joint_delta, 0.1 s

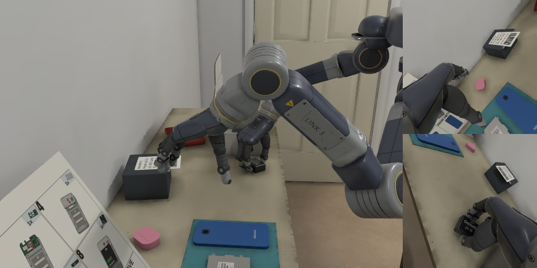R joints 17 68 -83 103 43 -73 45, 446 68 865, 1 1 -100, 78 62 2, 33, tips 15 20 124, 24 68 125, 6 68 125, -10 41 63, -21 39 57. L joints 55 71 -29 73 62 -97 -24, 554 425 1030, 8 -3 -100, -94 34 -9, 96, tips 15 12 123, 21 -106 124, 4 -106 125, -13 -107 122, -28 -104 102. Torso joints 503. Base. Camera 455 1028 1343, 13 -92 -37, -99 -13 -4

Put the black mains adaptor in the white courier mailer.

R494515519506516482500485t502521495i499489497m499491497r500500498l500501498 B500500500
